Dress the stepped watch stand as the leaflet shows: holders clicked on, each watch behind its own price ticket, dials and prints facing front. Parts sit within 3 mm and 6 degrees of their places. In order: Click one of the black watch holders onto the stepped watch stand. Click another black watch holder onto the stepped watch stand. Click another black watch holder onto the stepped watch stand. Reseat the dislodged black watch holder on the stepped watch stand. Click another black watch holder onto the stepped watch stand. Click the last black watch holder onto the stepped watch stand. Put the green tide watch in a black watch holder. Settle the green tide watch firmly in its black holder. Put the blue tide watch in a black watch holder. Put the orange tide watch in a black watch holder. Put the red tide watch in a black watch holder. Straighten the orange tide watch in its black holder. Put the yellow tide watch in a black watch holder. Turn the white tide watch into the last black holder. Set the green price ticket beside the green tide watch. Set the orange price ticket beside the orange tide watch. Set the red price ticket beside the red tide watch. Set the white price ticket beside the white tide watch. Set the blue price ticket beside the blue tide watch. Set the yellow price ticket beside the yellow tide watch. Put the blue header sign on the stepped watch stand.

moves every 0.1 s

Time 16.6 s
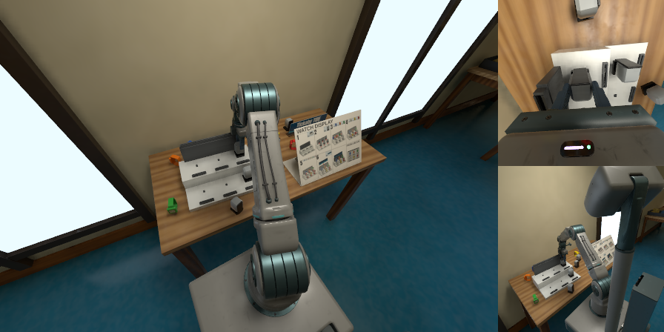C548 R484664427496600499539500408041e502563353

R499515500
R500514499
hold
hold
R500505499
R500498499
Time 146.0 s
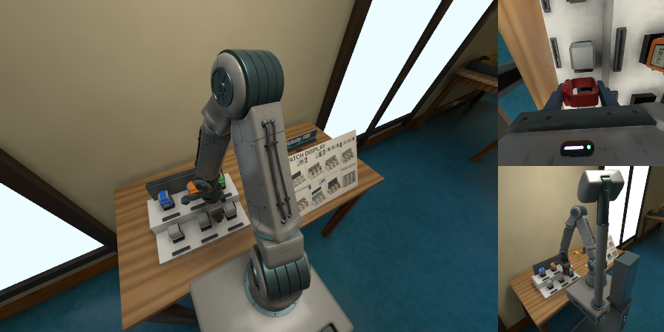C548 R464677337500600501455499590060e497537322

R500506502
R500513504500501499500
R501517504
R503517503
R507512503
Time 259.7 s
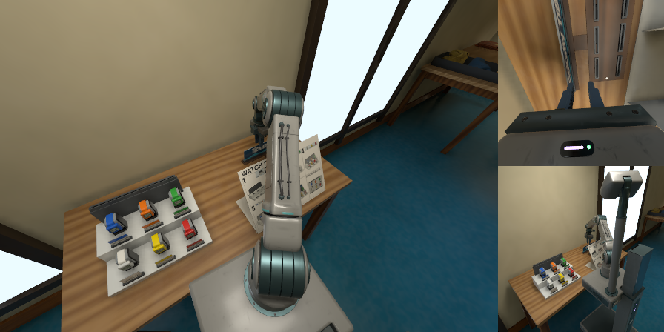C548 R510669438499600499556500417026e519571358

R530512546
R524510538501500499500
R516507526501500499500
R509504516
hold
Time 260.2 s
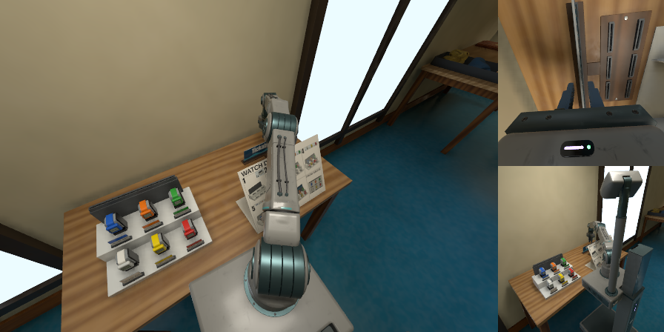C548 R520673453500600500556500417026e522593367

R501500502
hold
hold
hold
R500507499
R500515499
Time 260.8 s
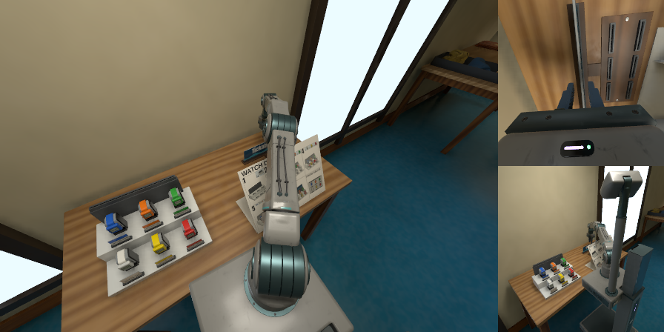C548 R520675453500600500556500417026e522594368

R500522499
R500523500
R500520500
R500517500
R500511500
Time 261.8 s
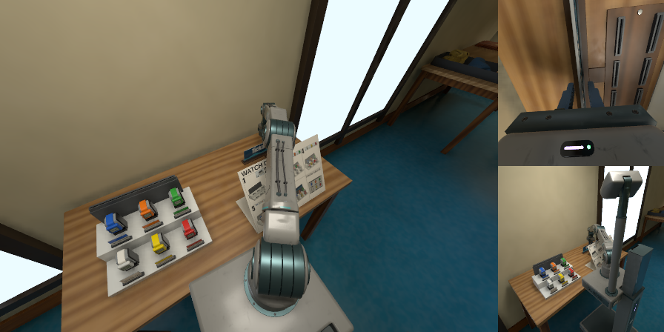C548 R520686453500600500556500417025e521600369

hold
hold
hold
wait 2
R500494500
R500487500
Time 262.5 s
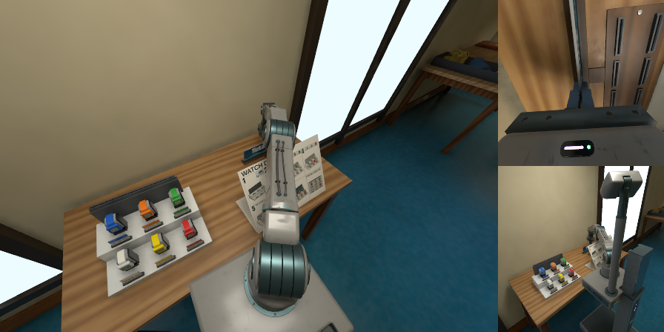C549 R520685453500600500556500417003e521600369

R498473498
R495464495
R486458489
R476460481e494454484
R464467473500501500500e489450480
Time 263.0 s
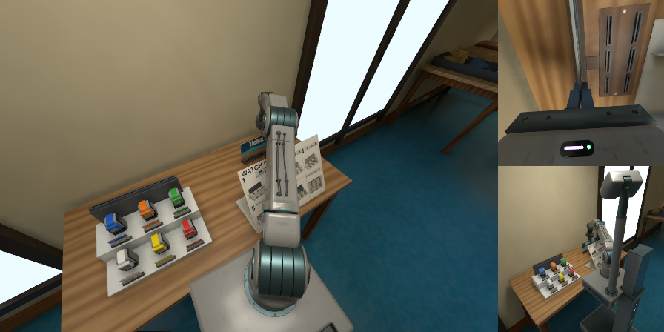C549 R514668449500600501556501417003e520584364

R456475466e483451477
R451480462500501499500e479455476
R450481461
R449481461
R449481461500500500500
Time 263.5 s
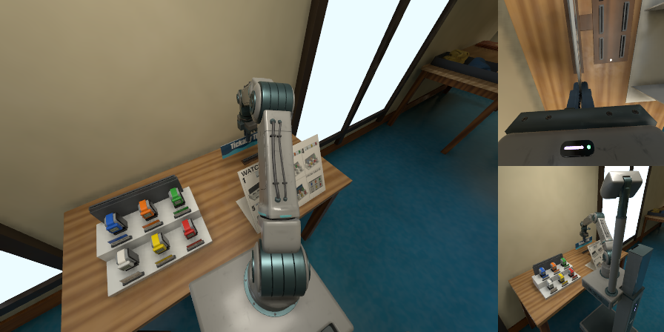C548 R491657430501600501555501417003e510561352

R449482461
R450482461500501499500
R450482462
R449481461
R449481461500501500500e482483476
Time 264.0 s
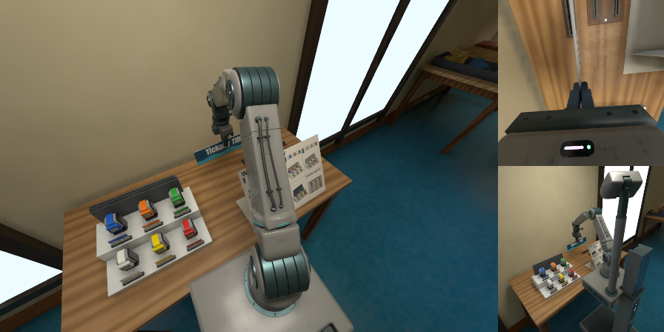C548 R465648410502600502554501416003e498549338

R450481461e483485477
R450482461e483487478
R449482461500500499500e481489478
R450482461e481492479
R450482462e481494481
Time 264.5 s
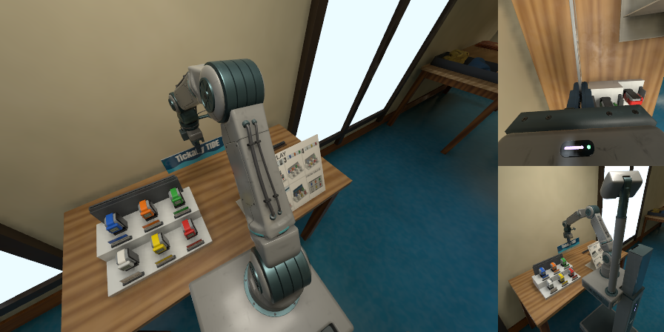C548 R442640391503600502554501416003e489542326

R450484461500501500500e481496483
R449485461e480498484
R448488460501501500500e479501486
R448490460
R448493460500501499500
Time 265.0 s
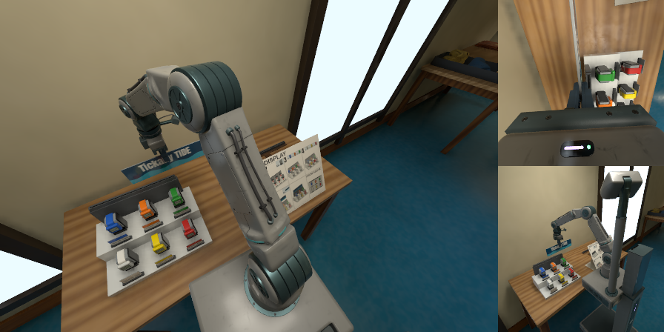C548 R414632368503600503552501415003e479542318

R448494461
R450497462
R455499465501500500500
R465502472
R475504480
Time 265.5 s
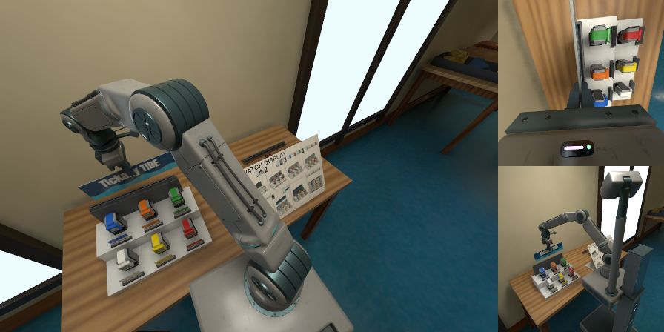C548 R391630350505600504552501414003e465547313

R486506490
R494505497
R499503500
hold
R501500500
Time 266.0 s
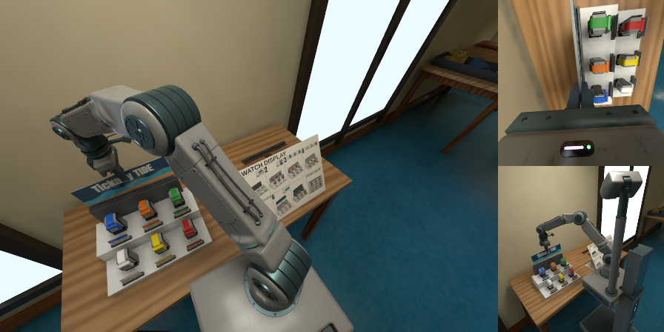C548 R387632347504600504552501414003e463548312

hold
hold
R501505500500501499500
R501510500499501499500
R500515500
R500514500
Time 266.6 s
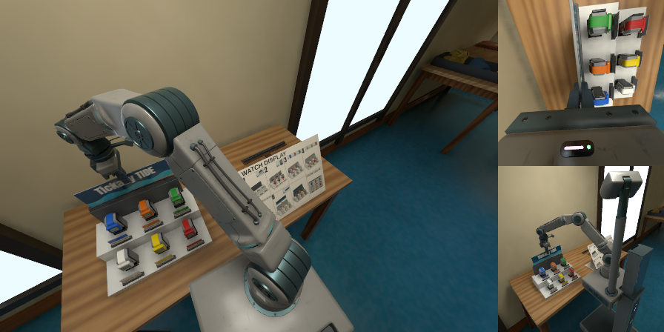C548 R387636347505600503551500414003e462550313

R500511499
R499506499
R497503498
R496501497
R497502498499500501500
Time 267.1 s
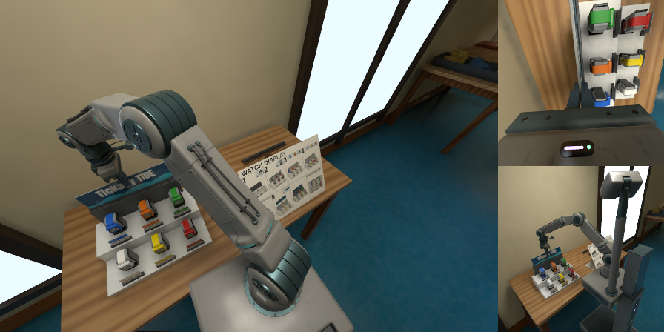C548 R386639346505600503551500414003e460551313

R500505499498500503500
R502507500498500504500
R503506500498500503500
R502504501
R502503501
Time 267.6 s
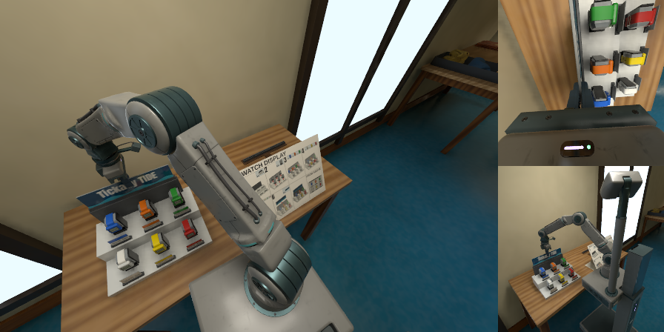C548 R387642346500600500551500414003e462550315

hold
hold
R501502500500500499515
hold
R501502500
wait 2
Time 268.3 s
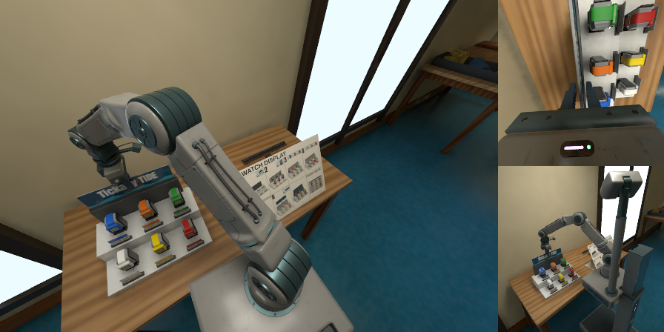C548 R387643346501600500551500414018e462550315

hold
R500495500
R501488500e505496501
R503476499
R506467497
R514463491
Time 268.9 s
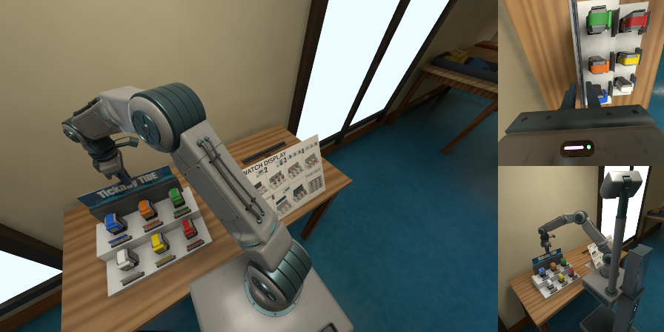C549 R388634346501600500551500414018e465547314

R524466485
R536476479
R545486475
R550494471
R551498470500500500540
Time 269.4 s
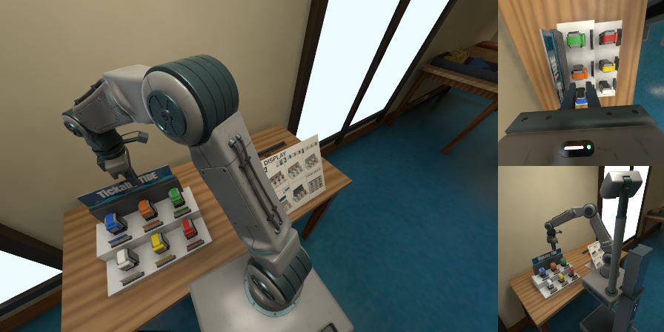C548 R407624336500600500551500414018e482533302

R546500473500501500540
R538500478500500500540
R526500486499500499532
R515500492
R506500497
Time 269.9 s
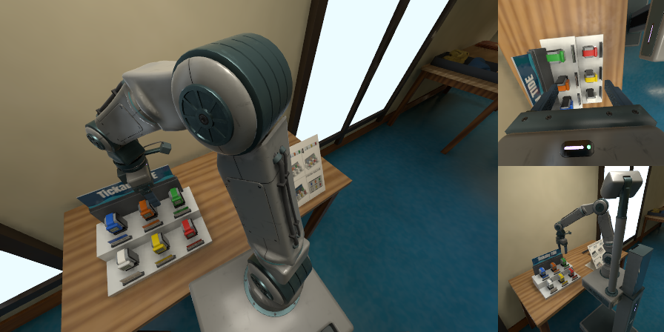C548 R424624326500600500551500414090e495527292

R502500499500500500500
hold
hold
hold
hold
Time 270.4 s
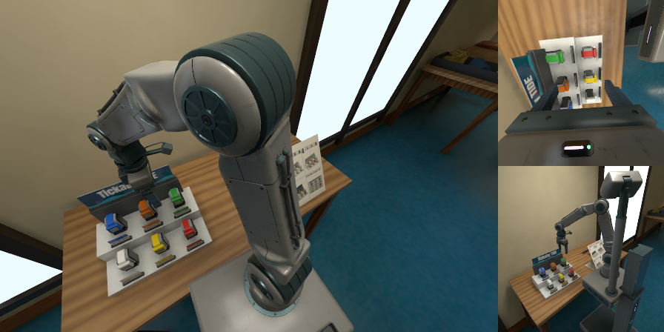C548 R424624326500600500551500414090e496527291

hold
hold
hold
hold
hold
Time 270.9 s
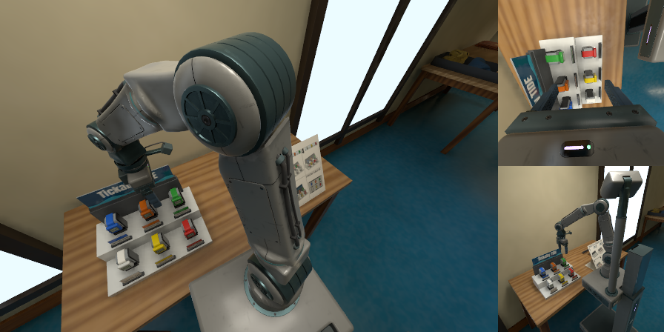C548 R424624326500600500551500414090e496527291

done
